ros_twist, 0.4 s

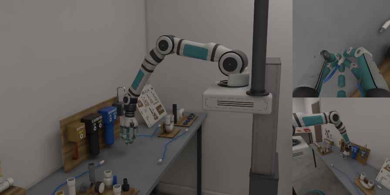R 658 -31 78, 1 17 -98, 95 -32 -5, 11, tips 0 -14 145, 22 -8 145, 7 11 146, -7 12 145, -13 -6 146. Base. Camera -102 1436 711, 39 -90 -22, -92 -39 -4

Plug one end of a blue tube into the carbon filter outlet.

twist: {linear: {x: -0.041, y: 0.023, z: 0.197}, angular: {x: -0.01, y: -0.19, z: -0.63}}
gripper: {position: 0.032}
thumb: {thumb_x: 0.000, thumb_y: 0.032, thumb_z: -0.031}
index: {index_x: -0.038, index_y: 0.013, index_z: -0.045}
middle: {middle_x: -0.023, middle_y: -0.029, middle_z: -0.051}
ring: {ring_x: 0.024, ring_y: -0.031, ring_z: -0.046}
little: {little_x: 0.034, little_y: 0.011, little_z: -0.048}
cmd_vel: {linear: {x: 0.000, y: 0.000}, angular: {z: 0.000}}
